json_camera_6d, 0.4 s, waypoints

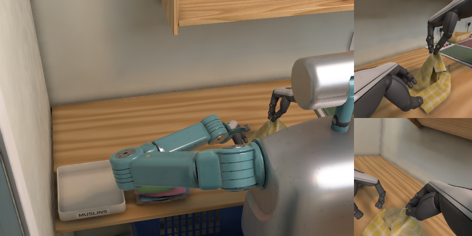R 309 -5 1673, -34 79 51, -41 -61 68, 0, tips 14 38 125, 21 47 125, 5 48 126. L 218 90 1667, 55 65 53, 4 61 -79, 34, tips 14 -22 124, 21 -72 125, 4 -71 125. Base. Camera 1234, 1 -77 -64
{"right": {"position": [0.309, -0.005, 1.673], "rotation": [-0.849, -0.024, -0.528, -0.405, -0.612, 0.679], "gripper": 0.000, "thumb": [0.014, 0.038, 0.125], "index": [0.021, 0.047, 0.125], "middle": [0.005, 0.048, 0.126]}, "left": {"position": [0.218, 0.090, 1.667], "rotation": [0.836, -0.453, -0.309, 0.039, 0.611, -0.791], "gripper": 0.034, "thumb": [0.014, -0.022, 0.124], "index": [0.021, -0.072, 0.125], "middle": [0.004, -0.071, 0.125]}, "base": [0.000, 0.000, 0.000]}

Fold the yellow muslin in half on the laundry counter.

{"right": {"position": [0.315, 0.001, 1.656], "rotation": [-0.805, 0.015, -0.593, -0.507, -0.538, 0.674], "gripper": 0.000, "thumb": [0.020, 0.073, 0.107], "index": [0.018, 0.026, 0.113], "middle": [0.005, 0.036, 0.119]}, "left": {"position": [0.219, 0.084, 1.657], "rotation": [0.702, -0.589, -0.402, 0.087, 0.630, -0.772], "gripper": 0.034, "thumb": [0.015, -0.022, 0.125], "index": [0.022, -0.072, 0.126], "middle": [0.004, -0.071, 0.125]}, "base": [0.000, 0.000, 0.000]}
